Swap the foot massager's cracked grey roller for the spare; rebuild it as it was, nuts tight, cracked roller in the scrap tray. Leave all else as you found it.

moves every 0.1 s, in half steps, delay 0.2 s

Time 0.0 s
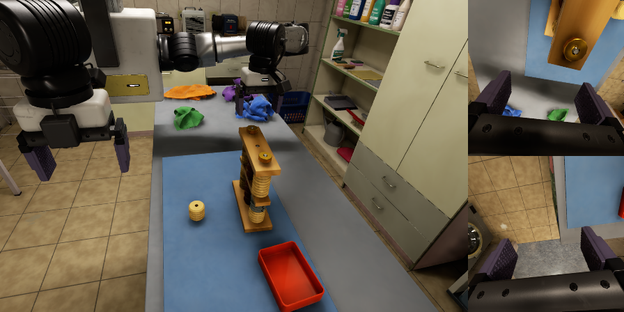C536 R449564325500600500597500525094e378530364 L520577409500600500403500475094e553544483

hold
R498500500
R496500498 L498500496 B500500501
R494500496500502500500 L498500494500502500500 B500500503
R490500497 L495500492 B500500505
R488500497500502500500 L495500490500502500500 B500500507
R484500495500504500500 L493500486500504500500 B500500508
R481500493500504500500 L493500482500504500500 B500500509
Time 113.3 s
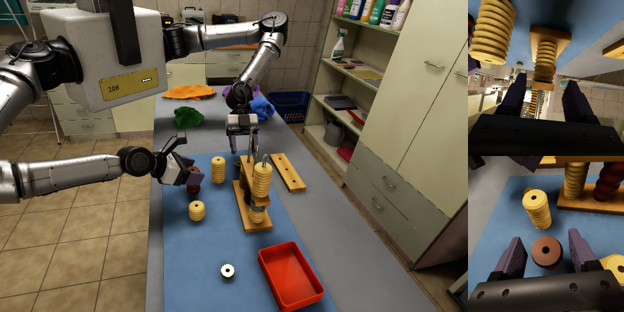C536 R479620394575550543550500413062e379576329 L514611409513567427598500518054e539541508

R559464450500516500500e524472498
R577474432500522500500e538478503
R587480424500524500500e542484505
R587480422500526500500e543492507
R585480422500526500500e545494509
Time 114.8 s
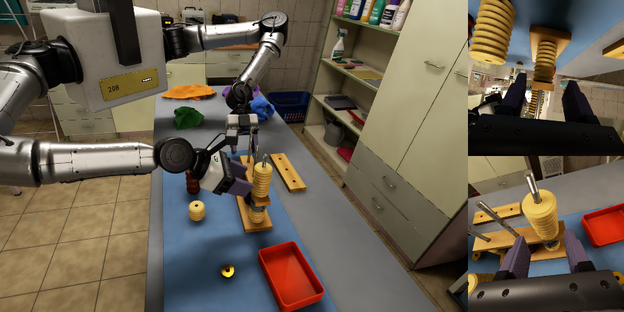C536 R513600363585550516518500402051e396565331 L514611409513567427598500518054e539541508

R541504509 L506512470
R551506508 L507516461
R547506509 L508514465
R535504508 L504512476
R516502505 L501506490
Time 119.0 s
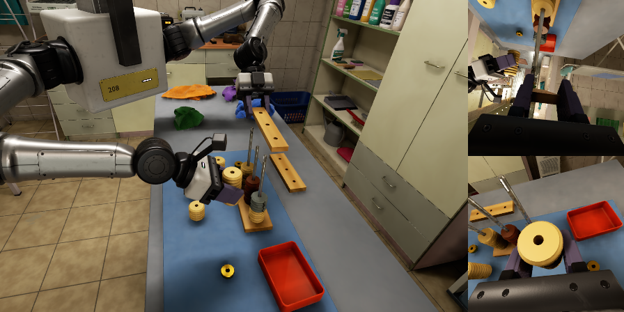C536 R506599351585550516518500402041e388560329 L522577405513567427598500518035e532519515

R475594480e486544503 L568500551e496530562
R487578491e500544506 L545500535
R498554496e504532506 L523498516
R500532498e502518504
R500514498e502510502
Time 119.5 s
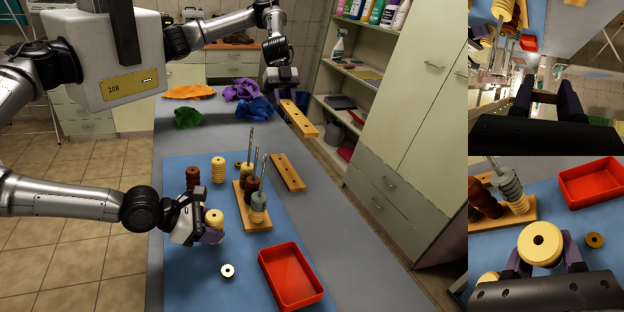C536 R498625346585550516518500402041e383572329 L541577420513567427598500518035e533529533

Re498502500
L500500500
hold
R502500500500500500521
hold
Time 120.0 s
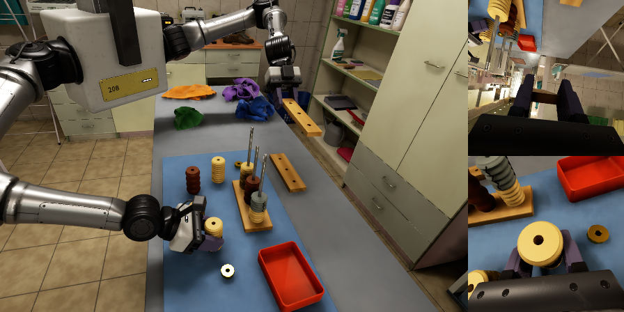C536 R498629346585550516518500402041e383575329 L542577420514567427598500518035e533529534

hold
hold
hold
hold
R500498500
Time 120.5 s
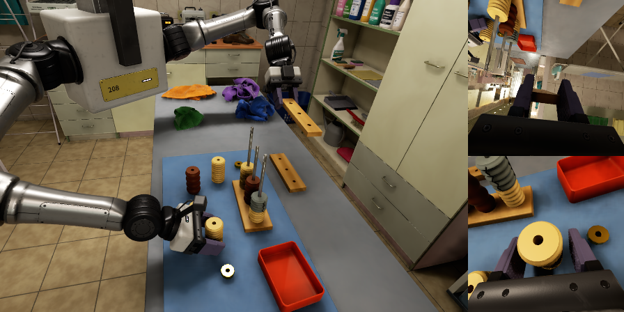C536 R498629346585550516518500402062e384575329 L542577420514567427598500518035e533529534

R500492500
R500480500
R500460500e492474495
R500442500e489462493
R500430500e489454493
R500428502500500500489e494454494
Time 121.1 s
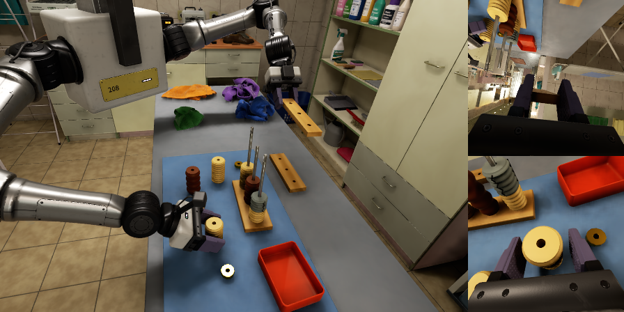C536 R498625346585550516518500402062e383572329 L542577420514567427598500518035e533529534

R504438506e496464496
R511456511e506484500
R526482530e524510504
R542502549e541530509
R553518564e553544514
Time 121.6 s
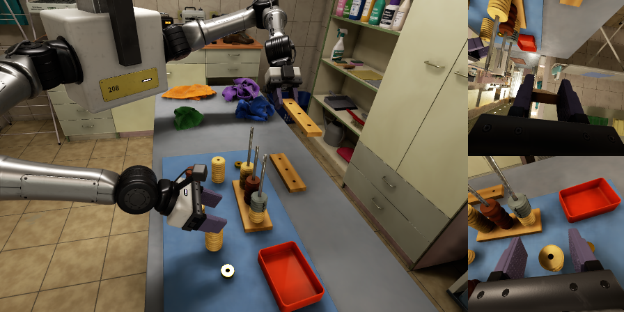C536 R499609347585550516518500402062e382563328 L542577420514567427598500518035e533529534

R555522566
R544520553
R528512534
R511504515
R502502504
